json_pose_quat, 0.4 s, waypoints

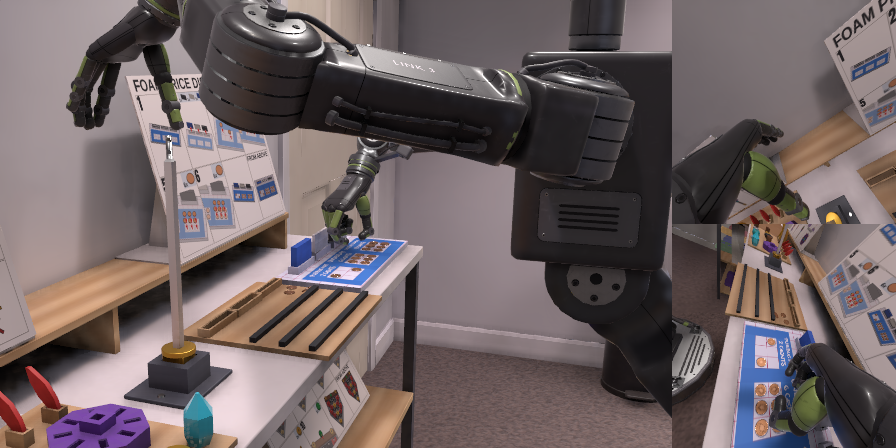R 429 -329 46, -16 4 -99, 48 87 -4, 18, tips 17 24 106, 17 69 107, 7 43 74, -10 40 66, -21 40 59. L 563 190 324, 0 0 -100, -100 0 0, 96, tips 15 12 123, 21 -106 124, 4 -106 125, -13 -107 122, -28 -104 102. Base. Camera 45 958 395, 30 -93 -22, -95 -31 1
{"right": {"position": [0.429, -0.329, 0.046], "rotation": [0.080, -0.251, -0.965, 0.002], "gripper": 0.018, "thumb": [0.017, 0.024, 0.106], "index": [0.017, 0.069, 0.107], "middle": [0.007, 0.043, 0.074], "ring": [-0.010, 0.040, 0.066], "little": [-0.021, 0.040, 0.059]}, "left": {"position": [0.563, 0.190, 0.324], "rotation": [0.001, 0.708, -0.706, -0.001], "gripper": 0.096, "thumb": [0.015, 0.012, 0.123], "index": [0.021, -0.106, 0.124], "middle": [0.004, -0.106, 0.125], "ring": [-0.013, -0.107, 0.122], "little": [-0.028, -0.104, 0.102]}, "base": [0.000, 0.000, 0.000]}

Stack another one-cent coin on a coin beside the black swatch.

{"right": {"position": [0.438, -0.163, 0.045], "rotation": [0.167, -0.073, -0.983, 0.002], "thumb": [0.017, 0.024, 0.107], "index": [0.018, 0.070, 0.107], "ring": [-0.010, 0.040, 0.065]}}
